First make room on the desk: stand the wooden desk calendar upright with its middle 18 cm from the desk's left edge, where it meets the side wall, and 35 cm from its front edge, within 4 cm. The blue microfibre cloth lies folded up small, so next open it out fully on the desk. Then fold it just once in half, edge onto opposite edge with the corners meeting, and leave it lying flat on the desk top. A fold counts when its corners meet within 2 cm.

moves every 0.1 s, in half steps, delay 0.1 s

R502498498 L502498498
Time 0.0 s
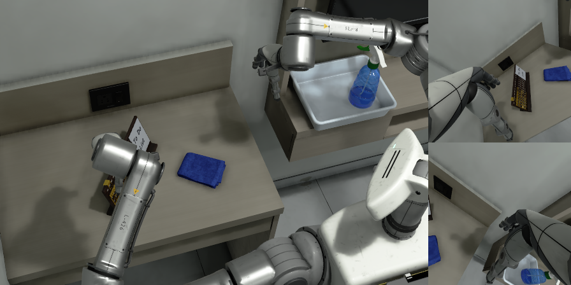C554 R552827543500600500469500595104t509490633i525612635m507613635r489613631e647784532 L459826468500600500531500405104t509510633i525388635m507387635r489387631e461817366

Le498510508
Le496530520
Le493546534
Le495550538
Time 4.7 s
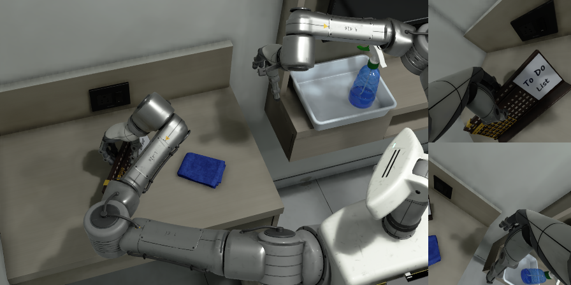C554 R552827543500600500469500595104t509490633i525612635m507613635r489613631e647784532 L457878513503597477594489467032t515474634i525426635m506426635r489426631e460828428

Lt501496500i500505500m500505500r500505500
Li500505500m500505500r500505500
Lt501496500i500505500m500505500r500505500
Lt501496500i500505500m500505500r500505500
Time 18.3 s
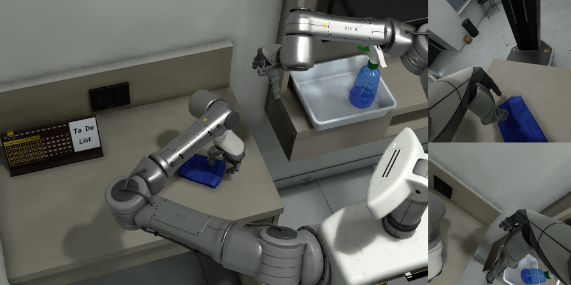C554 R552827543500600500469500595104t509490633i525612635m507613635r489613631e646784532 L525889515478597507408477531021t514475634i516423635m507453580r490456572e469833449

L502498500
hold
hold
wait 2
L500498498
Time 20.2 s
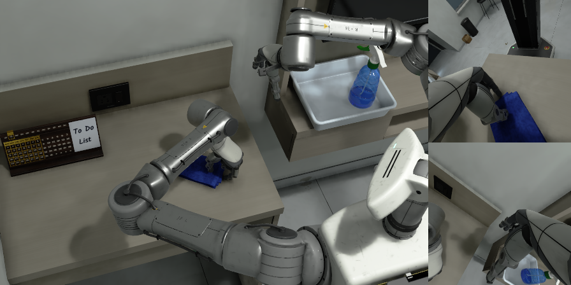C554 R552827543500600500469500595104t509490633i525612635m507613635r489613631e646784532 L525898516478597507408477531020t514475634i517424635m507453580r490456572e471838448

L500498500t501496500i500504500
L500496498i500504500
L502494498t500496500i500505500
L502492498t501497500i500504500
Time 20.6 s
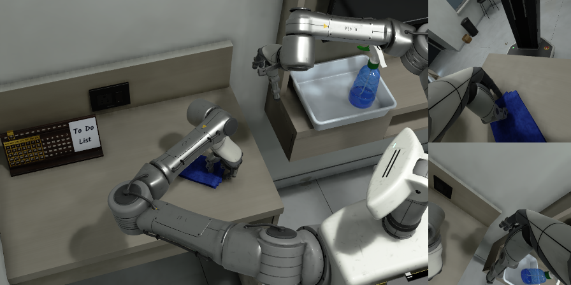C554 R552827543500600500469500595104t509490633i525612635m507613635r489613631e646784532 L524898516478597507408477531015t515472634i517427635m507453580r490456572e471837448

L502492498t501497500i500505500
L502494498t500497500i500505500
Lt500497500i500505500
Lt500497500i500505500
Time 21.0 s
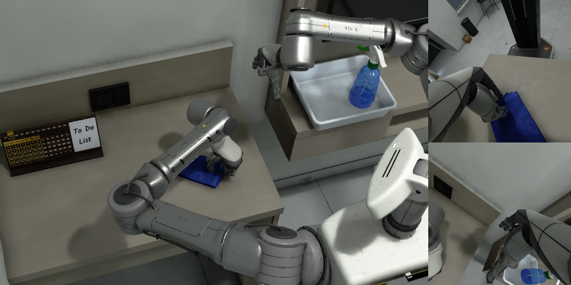C554 R552827543500600500469500595104t509490633i525612635m507613635r489613631e646784532 L524897516478597507408477531009t515468634i517433636m507453580r490456572e470837448

Lt501497500i501505500
Lt501497500i501505500
Lt501497500i501505500
Lt500497500i500505500
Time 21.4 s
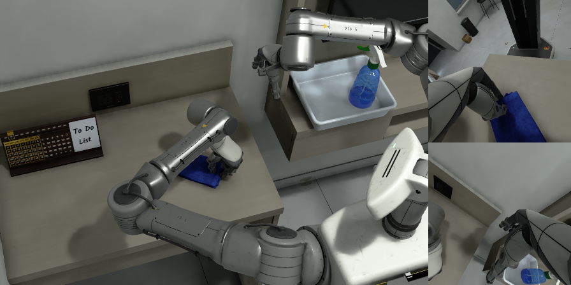C554 R552827543500600500469500595104t509490633i525612635m507613635r489613631e646784532 L524897516478597507408477531003t516465634i517438636m507453580r490456572e470837448

Lt500497501i500506500
Lt501496500i501506499
Lt501495500i501507498
Lt501493500
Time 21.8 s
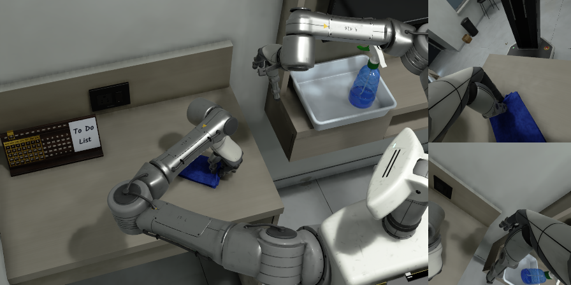C554 R552827543500600500469500595104t509490633i525612635m507613635r489613631e646784532 L524897516478597507408477531000t516463635i518443636m507453580r490456572e470837448

Lt501494499
Lt502487496i502511496m500500498r499500498
Lt502481493i503517493m500500496r499500497
Lt502479494i503517493r500500497
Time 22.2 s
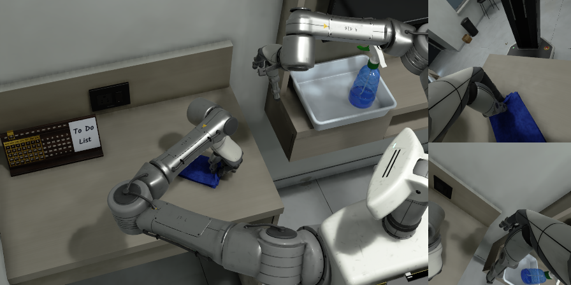C554 R552827543500600500469500595104t509490633i525612635m507613635r489613631e646784532 L524897516478597507408477531000t516463636i518446635m507453580r490456571e470837448

Lt502479493m500500497r500500497
Lt502479493m500500497r500500497
L502490500t503471489i503524488m500500497r500500497
L498480500t505461482i506534480m500500497r500500497
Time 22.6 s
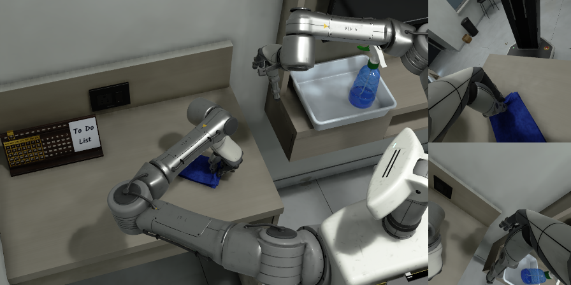C554 R552827543500600500469500595104t509490633i525612635m507613635r489613631e646784532 L524897516478597507408477531000t516463635i520448635m507453575r489456567e470837448

L496474500t505460481i506534479m500500497r500499497
L496472502t506460481m500500497r500499497
L498478500t505460481i507534479m500500497r500499497
Lt505460481m500499497
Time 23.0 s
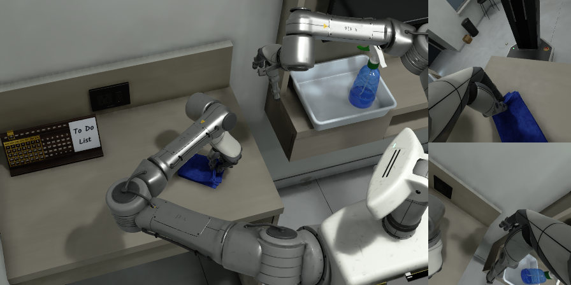C554 R552827543500600500469500595104t509490633i525612635m507613635r489613631e646784532 L523892516478597508408477531000t516462635i519448635m507453571r489455563e470834448

Lt505460481r500499498
L502498500t505460481m500499498
Lt505460481m500499499r500499499
Lt505460481
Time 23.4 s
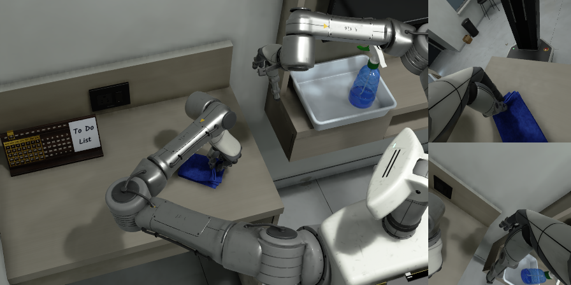C554 R552827543500600500469500595104t509490633i525612635m507613635r489613631e646784532 L523891516478597507408477531000t516462635i519448635m507452568r489454561e469834448

Lt505460481
Lt505460481
Lt505460481
Lt505460481
Lt505460481
Lt505460481
L496480502t505460481
L484454506502500502500t505460481
L464436513502500504500t505460481
L442432521502500508500t505460481
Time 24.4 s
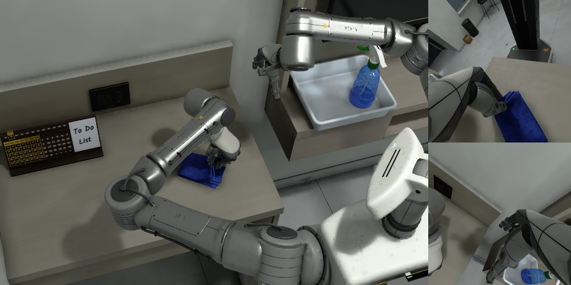C554 R552827543500600500469500595104t509490633i525612635m507613635r489613631e646784532 L522889517478597507408477531000t516462635i519448635m507451568r489454560e469831448

L426446525502500510500t505460481
L411466528504500510500t505460481
L407486530504500512500t505460481e498476504
L405504530504500512500t505460481
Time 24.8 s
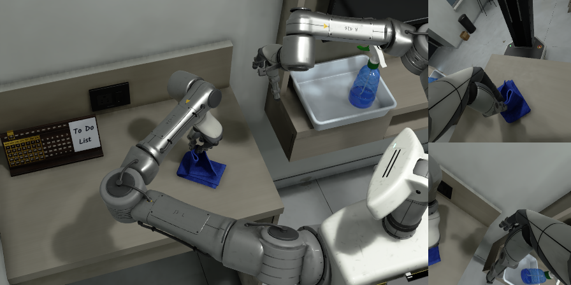C554 R552827543500600500469500595104t509490633i525612635m507613635r489613631e646784532 L506876522472596510409471530000t516462635i519448635m507451568r489454560e467824448

L407522530504500512500t505460481
L413540528504500512500t505460481
L426556525504500512500t505460481
L440568521504500510500t505460481
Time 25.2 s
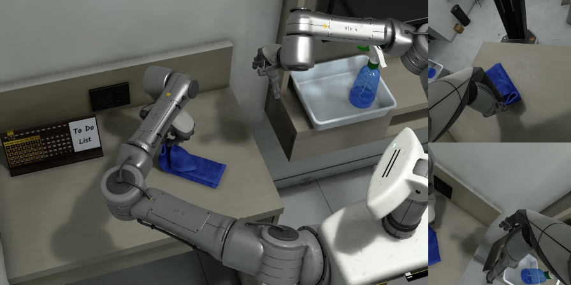C554 R552827543500600500469500595104t509490633i525612635m507613635r489613631e646784532 L485881529465593512412463530000t516462635i519448635m507451568r489454560e467823449

L460568513504500508500t505460481
L476558506t505460481
L492538502502502504500t505460481
L500516500t505460481
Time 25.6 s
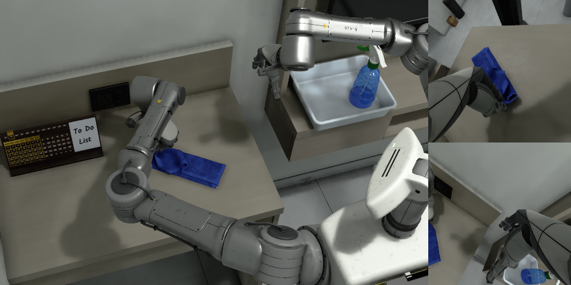C554 R552827543500600500469500595104t509490633i525612635m507613635r489613631e646783532 L475894533461591513413459529000t516462635i518448635m507451568r489454560e469829451

Lt505460481
Lt505460481
Lt505460481
Ri499500500m500498500 L502498498t505460481
Ri497500500m499479498r500489501 Lt505460481
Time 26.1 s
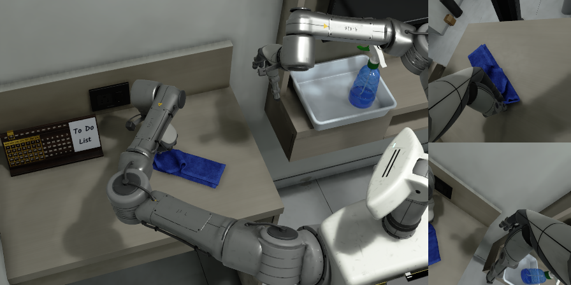C554 R552827543500600500469500595104t509490633i525612635m507613635r489613631e646783532 L474897533460591514414458529000t516462635i518448635m507451568r489454560e470830451

Ri494500500m498453484r499455493 Lt505460481
Ri493500500m500441458r499437468 Lt505460481
Rm501458454r500446443 Lt505460481
Ri497500500m502482467r501475449 Lt505460481
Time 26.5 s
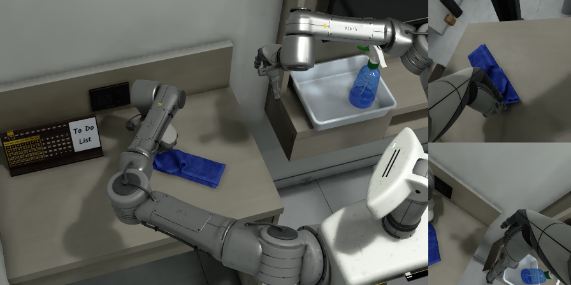C554 R552827543500600500469500595082t509490633i519612635m505565618r488568623e646783532 L474897533460591514414458529000t516462635i518448635m507451568r489454560e470830451

Rm501496486r501494476 Lt505460481
Rm500499493r501499493 Lt505460481
Rt500502501i500497501m500500495r501500497 Lt505460481
R498510490502498502500t501506501i500493501 Lt504465484i506529483m500500501r500500501
